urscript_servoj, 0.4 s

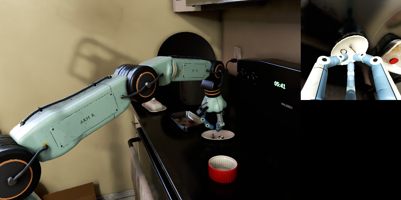R joints 17 64 33 4 68 -64, 706 -215 967, 17 -2 -98, 69 71 11, 15, tips 0 -17 145, 13 7 144, -13 8 144. Torso joints 302. Camera -240 -519 1435, 79 51 -33, 52 -85 -8
servoj([0.3038, 1.1084, 0.5699, 0.0645, 1.1903, -1.1094])
rq_move(228)
set_thumb([0.000, -0.017, 0.145])
set_index([0.013, 0.007, 0.144])
set_middle([-0.013, 0.008, 0.144])
set_torso([0.302])

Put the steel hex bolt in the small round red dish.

servoj([0.2898, 1.1711, 0.4409, 0.0305, 1.3133, -1.2422])
rq_move(212)
set_thumb([0.000, -0.020, 0.147])
set_index([0.017, 0.010, 0.147])
set_middle([-0.017, 0.010, 0.147])
